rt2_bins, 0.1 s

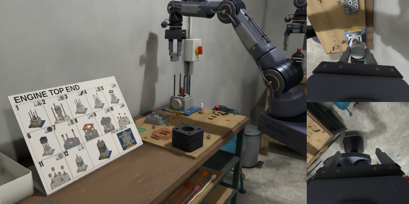R 341 -124 1209, 0 0 -100, 0 -100 0, 110. L 542 455 1179, 0 0 -100, 92 40 0, 46. Base. Camera -725 959 1298, 92 -28 -27, -29 -96 0

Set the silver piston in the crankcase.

0 128 128 128 128 128 128 0 129 119 117 128 128 138 176 128 128 128
